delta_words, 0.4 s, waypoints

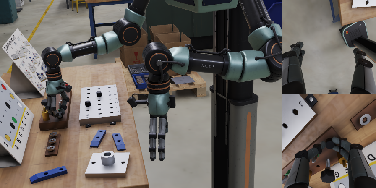R -374 661 1514, 0 100 0, -52 0 -85, 15, tips 0 -16 145, 12 15 146, -12 16 146. L 21 531 981, 0 100 0, 19 0 98, 126, tips 0 75 145, 12 -74 147, -12 -74 147. Base. Camera 692, -2 37 93, 100 6 0

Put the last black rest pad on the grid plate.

R right 23 up 51 away 16 close 14t500511496i500491497m500490497 L right 0 B500500500
